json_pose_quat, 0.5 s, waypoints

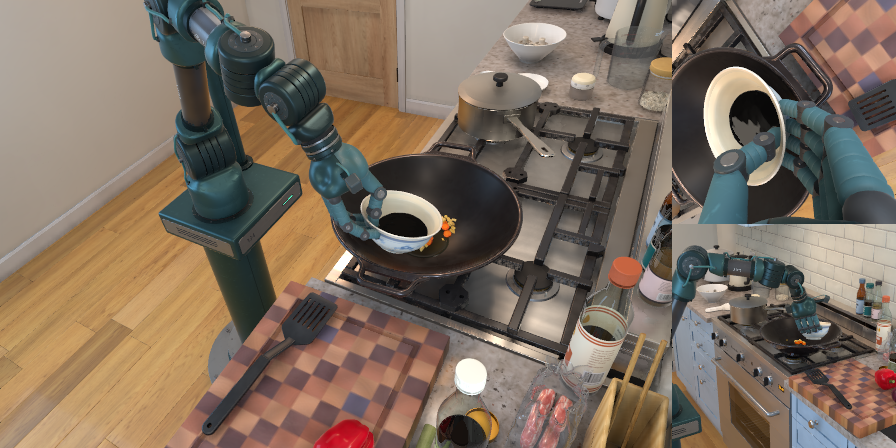R 611 -199 1107, 40 5 -91, -54 -79 -28, 0, tips 0 -8 144, 35 2 144, 12 7 146, -12 7 147, -35 0 144. Camera 925 -725 1655, -44 61 -66, 86 50 -10
{"arm": {"position": [0.611, -0.199, 1.107], "rotation": [0.089, -0.929, 0.308, -0.186], "gripper": 0.000, "thumb": [0.000, -0.008, 0.144], "index": [0.035, 0.002, 0.144], "middle": [0.012, 0.007, 0.146], "ring": [-0.012, 0.007, 0.147], "little": [-0.035, 0.000, 0.144]}}

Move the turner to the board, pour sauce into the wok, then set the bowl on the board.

{"arm": {"position": [0.648, -0.215, 1.114], "rotation": [0.055, -0.977, 0.137, -0.156], "thumb": [0.000, 0.015, 0.129], "index": [0.035, -0.001, 0.143], "middle": [0.012, -0.005, 0.141], "ring": [-0.012, -0.005, 0.141], "little": [-0.035, -0.007, 0.140]}}
